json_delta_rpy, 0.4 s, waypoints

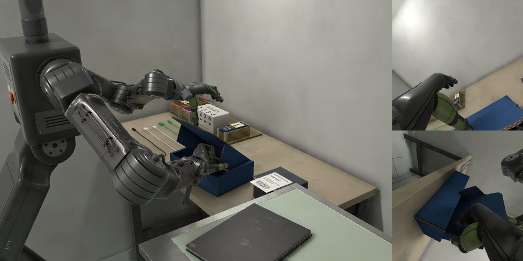R 465 -223 896, 95 6 -31, -7 100 -1, 5, tips 15 29 124, 16 55 124, 7 45 64, -10 42 57, -22 42 51. L 480 -125 1039, 47 9 -88, -86 -18 -48, 96, tips 15 12 123, 21 -106 124, 4 -106 125, -12 -106 121, -28 -104 102. Base. Camera -165 -1206 1495, 45 81 -38, 87 -50 -3

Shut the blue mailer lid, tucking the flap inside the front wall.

{"right": {"position": {"x": 0.1, "y": -0.1, "z": 0.3}, "rotation": {"roll": 0.0, "pitch": -0.1, "yaw": 0.0}, "grip": 0.14, "thumb": {"thumb_x": -0.1, "thumb_y": -4.2, "thumb_z": 0.6}, "index": {"index_x": -1.3, "index_y": 7.3, "index_z": 1.1}, "middle": {"middle_x": 0.0, "middle_y": -1.6, "middle_z": 5.7}, "ring": {"ring_x": 0.0, "ring_y": -1.1, "ring_z": 5.5}, "little": {"little_x": 0.6, "little_y": -1.6, "little_z": 5.1}}, "left": {"position": {"x": -0.2, "y": -0.1, "z": 0.0}, "thumb": {"thumb_x": 0.2, "thumb_y": 0.5, "thumb_z": -0.1}, "index": {"index_x": -0.1, "index_y": -0.2, "index_z": 0.4}, "middle": {"middle_x": 0.3, "middle_y": 0.0, "middle_z": -0.1}, "ring": {"ring_x": -0.1, "ring_y": -0.2, "ring_z": 0.0}, "little": {"little_x": -0.2, "little_y": -0.2, "little_z": -0.1}}, "base": {"forward": 0.0, "left": 0.1, "turn_left": 0.0}}
